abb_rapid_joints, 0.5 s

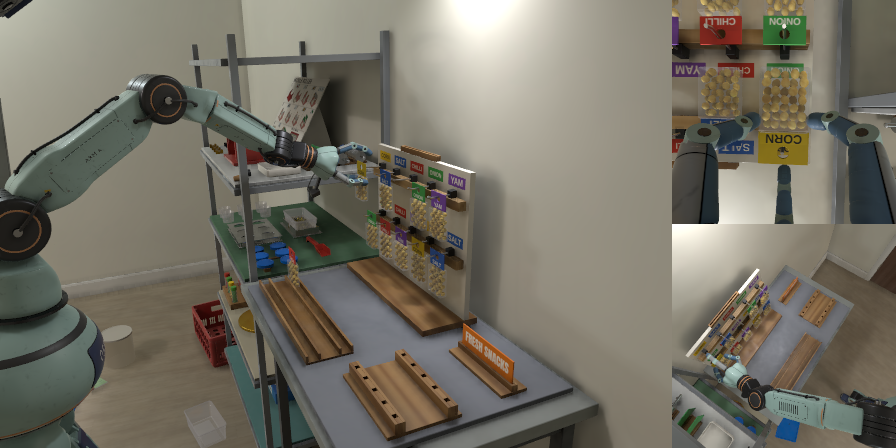R joints -21 47 71 68 -23 -120, 812 212 318, 93 -3 -37, 21 87 45, 74, tips 0 -38 147, 32 19 146, -51 30 147. Torso joints 312. Base. Camera 224 -1073 636, 35 88 -31, 93 -38 -4
MoveAbsJ [-20.7,46.9,70.5,68.2,-23.5,-120.3], vmax, fine, tool0;
g_MoveTo 73.8;
Set_thumb [0.0,-37.9,146.8];
Set_index [32.3,18.8,145.6];
Set_middle [-51.4,30.0,146.6];
Set_torso [312.0];
Set_base [0.0,0.0,0.0];

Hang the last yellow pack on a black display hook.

MoveAbsJ [-20.1,51.3,63.0,75.1,-22.4,-127.8], vmax, fine, tool0;
g_MoveTo 59.3;
Set_thumb [0.0,-33.1,145.9];
Set_index [27.7,12.6,143.9];
Set_middle [-51.4,30.1,146.5];
